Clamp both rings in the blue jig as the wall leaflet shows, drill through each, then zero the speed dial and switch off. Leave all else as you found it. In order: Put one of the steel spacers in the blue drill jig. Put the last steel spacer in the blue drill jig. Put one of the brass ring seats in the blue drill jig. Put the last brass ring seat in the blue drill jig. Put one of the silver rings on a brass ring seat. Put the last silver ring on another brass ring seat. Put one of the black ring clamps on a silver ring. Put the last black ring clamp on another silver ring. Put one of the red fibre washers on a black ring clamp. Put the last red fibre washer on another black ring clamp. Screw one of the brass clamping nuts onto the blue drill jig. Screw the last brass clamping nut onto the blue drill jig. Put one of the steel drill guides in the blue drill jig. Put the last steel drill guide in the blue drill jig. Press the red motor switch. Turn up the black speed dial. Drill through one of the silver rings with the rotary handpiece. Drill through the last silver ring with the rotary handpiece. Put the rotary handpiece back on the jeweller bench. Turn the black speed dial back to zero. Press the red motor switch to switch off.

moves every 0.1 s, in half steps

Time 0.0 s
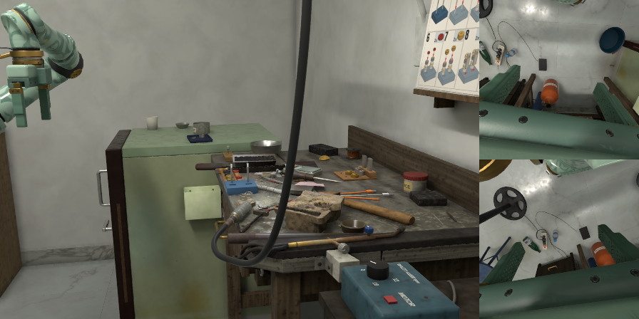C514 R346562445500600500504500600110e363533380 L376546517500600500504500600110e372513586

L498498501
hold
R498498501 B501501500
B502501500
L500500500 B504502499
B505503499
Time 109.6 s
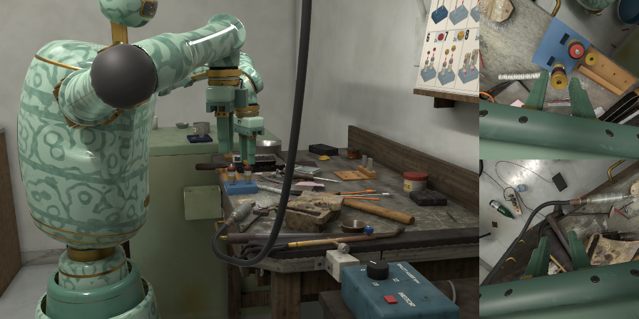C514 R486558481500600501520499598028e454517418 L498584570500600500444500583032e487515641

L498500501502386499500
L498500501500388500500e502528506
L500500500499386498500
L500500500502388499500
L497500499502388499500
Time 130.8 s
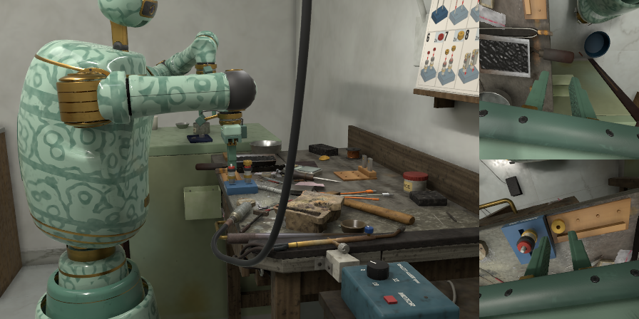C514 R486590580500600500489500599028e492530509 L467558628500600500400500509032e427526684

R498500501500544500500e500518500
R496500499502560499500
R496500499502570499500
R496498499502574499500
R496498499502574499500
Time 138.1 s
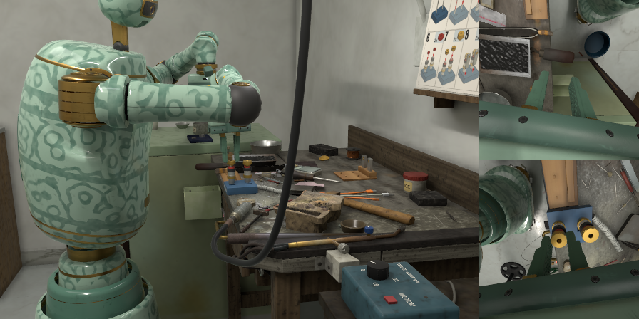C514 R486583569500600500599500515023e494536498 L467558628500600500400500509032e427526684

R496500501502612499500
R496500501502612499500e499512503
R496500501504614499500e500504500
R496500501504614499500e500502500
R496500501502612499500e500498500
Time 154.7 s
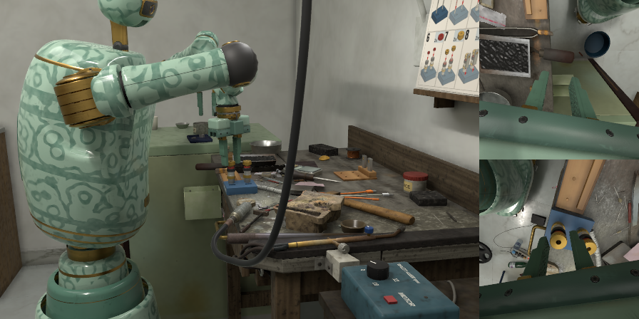C514 R486584569500600501571499570032e493515498 L467558628500600500400500509032e427525684

R499498498496386501500
R500498500498388501500
R498500501498386501500
R497500499498390501500
R499500498498408501500
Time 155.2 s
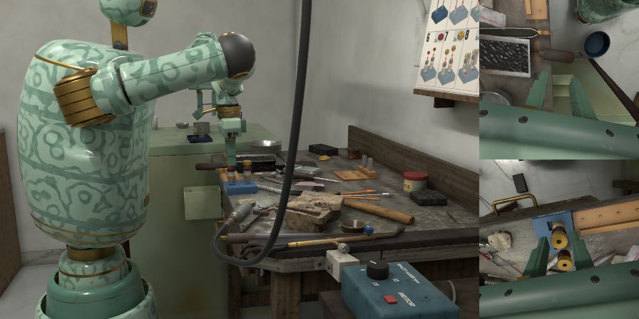C514 R485584569500600500472500596032e492511499 L467558628500600500400500509032e427525684

R500498500498432501500e499500504
R500498500498462501500
hold
hold
hold
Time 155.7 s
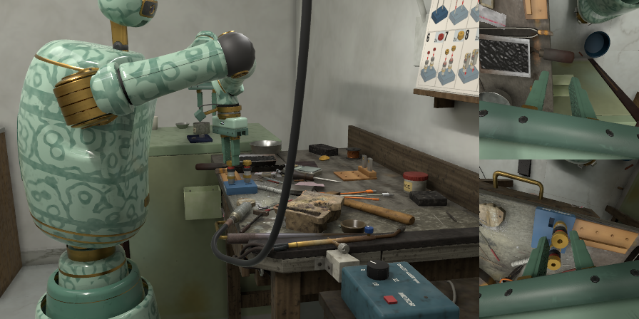C514 R486584568500600500443500582032e491511499 L467558628500600500400500509032e427526684

R498498501500528500483
R498498501502556499500
R500500500502584499500
R500500500502604499500
R500500500504614499500
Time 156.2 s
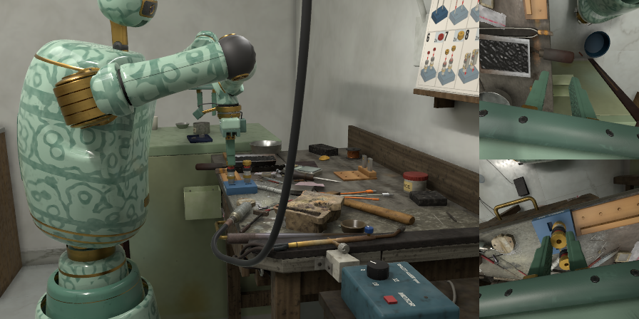C514 R486584569500600500499500600022e492512499 L467558628500600500400500509032e427525684

R500500500504614499504
R500500500504614499500
R500500500504614499500
R501500502503614497500
R501500502503612497500e505524496
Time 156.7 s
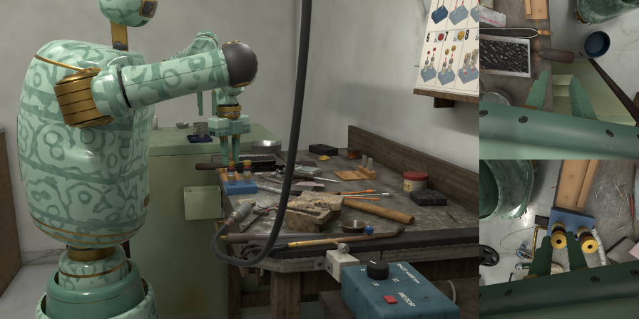C514 R485584568500600500588501547022e493516499 L467558628500600500400500509032e427525684

R501500502503612497500
R501500502503614497500
R501500502503616497500
R501500502503614497500
R501500502503614497500
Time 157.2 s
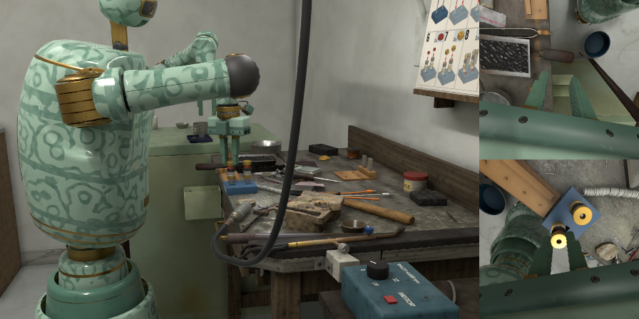C514 R485584568500600499582500443022e494522498 L467558628500600500400500509032e427525684

R501500502503612497500
R501500502503614497500
R501500502504614499500e502536499
R501500502504614499500
R500500500504614499500
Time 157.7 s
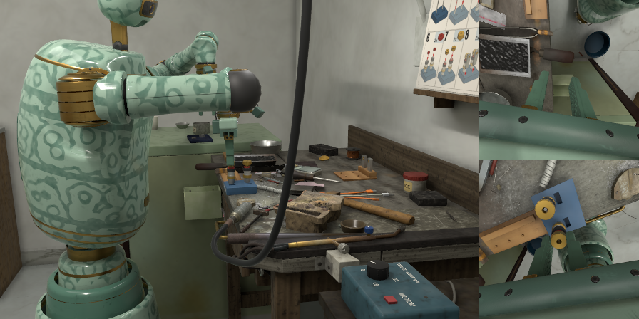C514 R486584569500600499488499401022e494530498 L467558628500600500400500509032e427525684

R498500501502612499500
R498500501502614499500
R498500501502614499500
R498500501504614499500
R497500499504614499500e496542501
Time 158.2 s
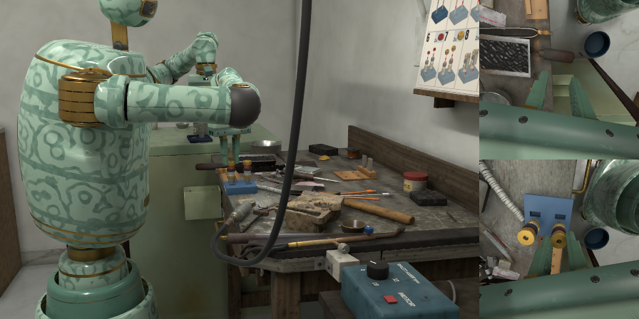C514 R486584569500600500407500464022e494538498 L467558628500600500400500509032e427525684

R496500499502610499500
R496500499502590499500
R496500499502564499500
R496500499500510500500
R496500499499458503510
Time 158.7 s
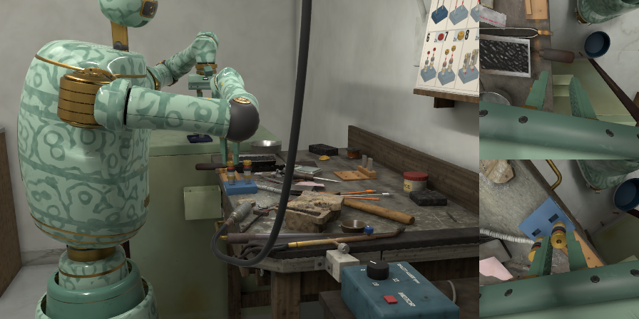C514 R486584569500600500404500528022e493544499 L467558628500600500400500509032e427526684

R496500499498418501500
R500500500498394501500
R499498498498388501500
R499498498498386501500e503470497
R499498498498386501500
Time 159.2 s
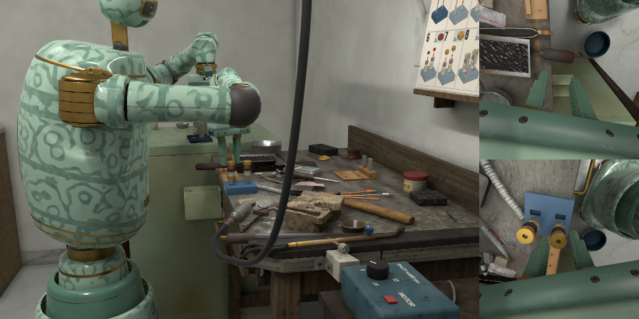C514 R486585568500600500421500439032e494536498 L467558628500600500400500509032e427526684

R500500500498386501500
R500500500498386501500
R500498500498388501500
R500498500498386501500
R499498498498386501500e499478498
